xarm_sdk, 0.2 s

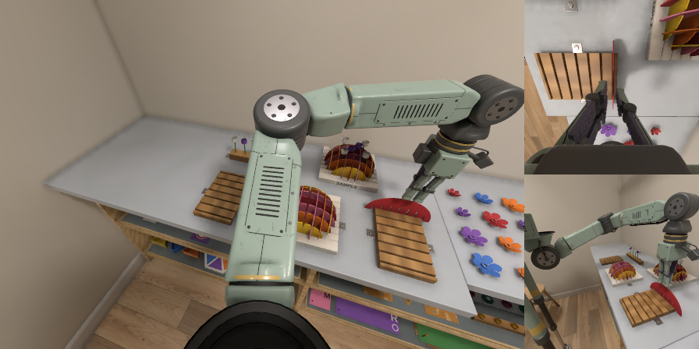R 565 -417 111, -1 0 -100, 93 -36 -1, 14. Base. Camera 238 -5 515, 72 -4 -70, -6 -100 0
arm.set_servo_cartesian([564.9, -417.0, 110.9, -179.6, -0.1, 68.8])
arm.set_gripper_position(100)
base.move(0.0, 0.0, 0.0)

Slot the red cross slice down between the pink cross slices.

arm.set_servo_cartesian([566.0, -418.5, 103.6, -179.9, 0.2, 69.0])
base.move(0.0, 0.1, 0.0)
